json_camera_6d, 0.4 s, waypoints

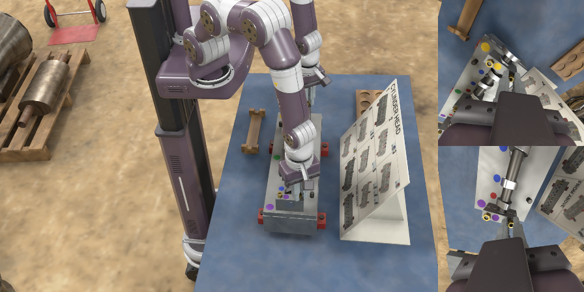R 215 127 1287, 12 71 69, 94 -30 14, 12. L 286 -146 1555, 12 71 69, 94 -30 15, 12. Base. Camera 1196, -12 -71 -69
{"right": {"position": [0.215, 0.127, 1.287], "rotation": [-0.307, -0.638, 0.706, 0.945, -0.296, 0.143], "gripper": 0.012}, "left": {"position": [0.286, -0.146, 1.555], "rotation": [-0.311, -0.636, 0.707, 0.943, -0.299, 0.146], "gripper": 0.012}, "base": [0.000, 0.000, 0.000]}

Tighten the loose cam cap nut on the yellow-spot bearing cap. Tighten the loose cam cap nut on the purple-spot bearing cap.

{"right": {"position": [0.216, 0.127, 1.286], "rotation": [-0.091, -0.682, 0.725, 0.989, -0.150, -0.017], "gripper": 0.006}, "left": {"position": [0.286, -0.145, 1.555], "rotation": [-0.098, -0.686, 0.721, 0.988, -0.153, -0.012], "gripper": 0.006}, "base": [0.000, 0.000, 0.000]}
